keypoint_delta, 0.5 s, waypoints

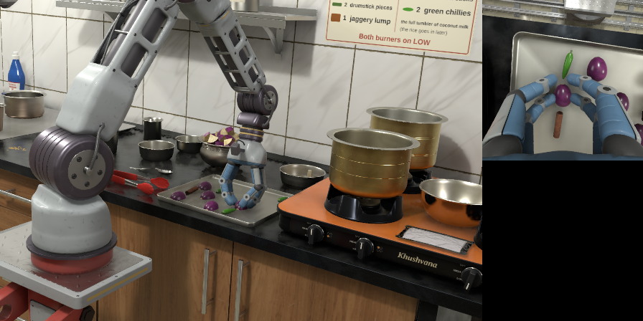R 28 484 1372, -11 96 -26, -91 0 41, 14, tips 18 -15 146, 18 15 146, -18 19 147, -18 -20 147. Camera 509, 2 27 96, 100 -6 0

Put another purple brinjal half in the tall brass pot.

R500464501504500496496500500t500498501i500502501m500493499r500507499
